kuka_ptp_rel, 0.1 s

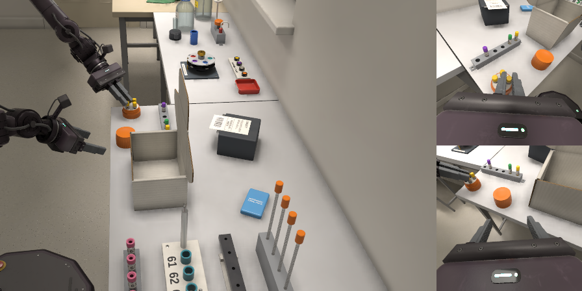R joints 2 15 -84 79 41 -23 -155, 313 93 62, 68 40 -62, 50 -86 0, 78. L joints -1 57 -51 73 -1 28 -144, 407 309 59, 59 -58 -56, -70 -71 0, 11. Torso joints 946. Base. Camera 427 -865 776, 19 77 -60, 98 -19 7

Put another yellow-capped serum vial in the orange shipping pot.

L: PTP_REL {A1 0.15, A2 -0.20, A3 -0.08, A4 -0.33, A5 -0.07, A6 0.12, A7 -0.08}
L: GRIP(0.2)
